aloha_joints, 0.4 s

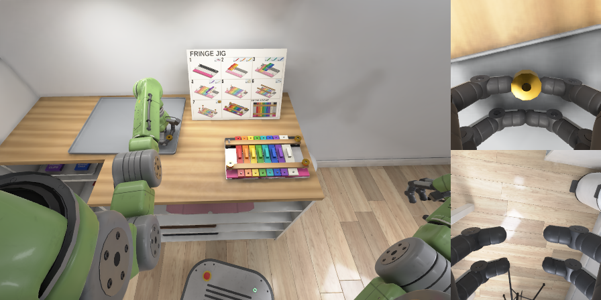R joints 40 -5 96 24 117 152 51, 423 -485 117, -1 0 -100, 90 43 -1, 34, tips 18 -25 130, 18 24 130, -18 24 130, -18 -25 131. L joints 23 19 58 22 42 -122 19, 573 402 4, 0 0 -100, -100 2 0, 21, tips 18 18 131, 18 -18 130, -18 -6 127, -18 6 127. Torso joints 623. Base. Camera 105 17 660, 58 14 -81, 24 -97 0
[0.394, 0.324, 1.019, 0.379, 0.736, -2.135, 0.328, 0.16, 0.018, 0.018, 0.131, 0.018, -0.018, 0.130, -0.018, -0.006, 0.127, -0.018, 0.006, 0.127, 0.699, -0.091, 1.669, 0.413, 2.037, 2.644, 0.898, 0.27, 0.018, -0.025, 0.130, 0.018, 0.024, 0.130, -0.018, 0.024, 0.130, -0.018, -0.025, 0.131, 0.623, 0.000, 0.000, 0.000]

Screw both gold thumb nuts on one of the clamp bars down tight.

[0.376, 0.329, 1.181, 0.333, 0.872, -2.336, 0.615, 0.04, 0.019, 0.011, 0.127, 0.018, -0.007, 0.125, -0.018, 0.000, 0.125, -0.018, 0.000, 0.125, 0.622, -0.097, 1.633, 0.480, 1.978, 2.711, 0.509, 0.27, 0.018, -0.025, 0.130, 0.018, 0.025, 0.131, -0.018, 0.025, 0.131, -0.018, -0.025, 0.131, 0.618, 0.000, 0.000, 0.000]
